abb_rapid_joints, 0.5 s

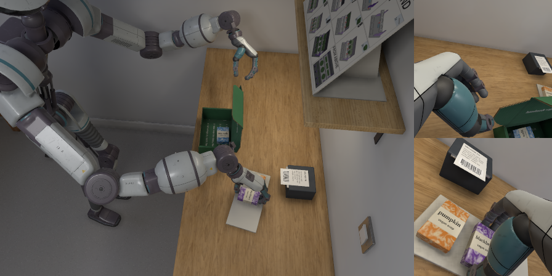R joints 65 21 -52 68 25 -67 40, 899 -130 892, -1 -5 -100, 100 -6 0, 81, tips 22 6 153, 29 107 154, 6 108 154. L joints 39 34 5 92 63 -85 39, 738 368 1063, -3 -75 -66, -94 -21 28, 36, tips 21 -30 153, 30 -86 155, 6 -86 154. Torso joints 547. Base. Camera 916 -831 2220, -16 56 -81, 96 28 0
T_ROB_R: MoveAbsJ [64.9,20.8,-52.3,68.1,24.7,-67.4,39.9], vmax, fine, tool0;
T_ROB_R: g_MoveTo 80.8;
T_ROB_R: Set_thumb [21.8,6.5,153.3];
T_ROB_R: Set_index [29.4,107.1,154.4];
T_ROB_R: Set_middle [5.6,108.3,154.1];
T_ROB_L: MoveAbsJ [39.2,33.8,4.7,91.6,62.6,-85.4,39.3], vmax, fine, tool0;
T_ROB_L: g_MoveTo 35.8;
T_ROB_L: Set_thumb [21.4,-29.9,153.3];
T_ROB_L: Set_index [29.6,-85.9,154.8];
T_ROB_L: Set_middle [5.9,-86.3,154.4];
Set_torso [546.5];
Set_base [0.0,0.0,0.0];

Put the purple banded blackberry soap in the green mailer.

T_ROB_R: MoveAbsJ [66.2,21.6,-51.3,70.6,25.9,-70.5,38.9], vmax, fine, tool0;
T_ROB_R: g_MoveTo 64.4;
T_ROB_R: Set_thumb [22.5,25.9,153.4];
T_ROB_R: Set_index [29.5,94.1,154.4];
T_ROB_R: Set_middle [5.6,100.3,154.2];
T_ROB_L: MoveAbsJ [39.2,33.8,4.7,91.6,62.6,-85.5,39.3], vmax, fine, tool0;
T_ROB_L: Set_thumb [21.3,-29.2,153.0];
T_ROB_L: Set_index [29.6,-86.1,154.8];
T_ROB_L: Set_middle [5.9,-86.3,154.7];
